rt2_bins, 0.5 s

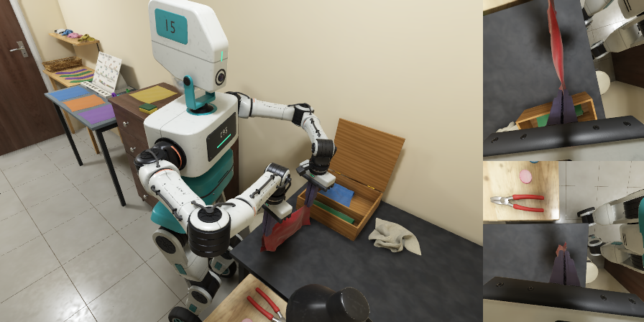R 354 -90 137, -7 2 -100, -89 44 7, 2. L 452 109 138, -5 2 -100, -90 44 6, 2. Base. Camera 543 -704 883, -35 74 -58, 91 42 0

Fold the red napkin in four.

0 97 147 109 137 144 150 255 80 154 109 137 144 149 255 128 128 128
